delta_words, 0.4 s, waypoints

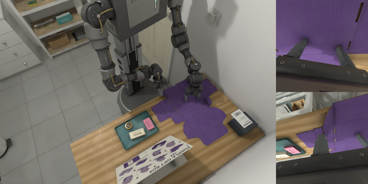R 109 1038 602, 20 91 -37, 88 0 48, 0. L 345 1095 584, 4 98 -21, 98 0 18, 84. Base. Camera 1851, -5 86 51, 100 6 0

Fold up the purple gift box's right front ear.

R right 75 down 18 away 39 tipaway 7 tipright 13 open 1 L down 11 away 2 tipaway 0 open 1 B500500500
